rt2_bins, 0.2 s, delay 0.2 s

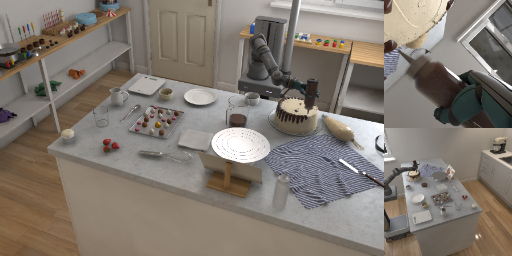R 587 403 242, 77 64 -5, -64 77 0, 29, tips 13 19 104, 18 65 104, 4 56 105. Base. Camera 2326 477 1162, -76 -32 -57, -39 92 1

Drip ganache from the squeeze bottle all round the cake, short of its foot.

0 128 128 128 128 128 128 207 128 127 128 128 128 128 128 128 128 128 128 128
